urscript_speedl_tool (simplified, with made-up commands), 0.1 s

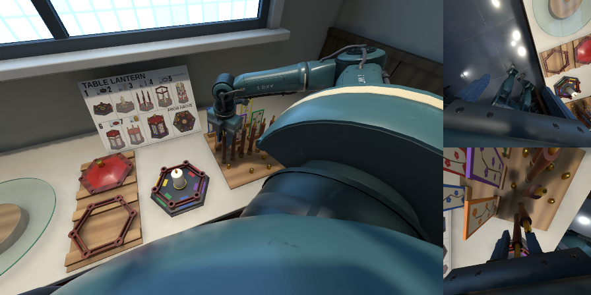R 10 459 451, 1 100 0, 79 0 -61, 30. L -398 172 -81, 1 100 0, 21 0 98, 110. Base. Head -49 48. Camera 1372, 0 74 67, 100 0 0

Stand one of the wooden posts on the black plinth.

right: speedl(in_tool([-0.003, -0.002, 0.020, 0.00, 0.00, 0.00]), a=5)
right: rq_move(184)
left: speedl(in_tool([0.000, 0.000, 0.000, 0.00, 0.00, 0.00]), a=5)
left: rq_move(0)
set_base([0.000, 0.000, 0.00])
set_head([0.00, 0.00])
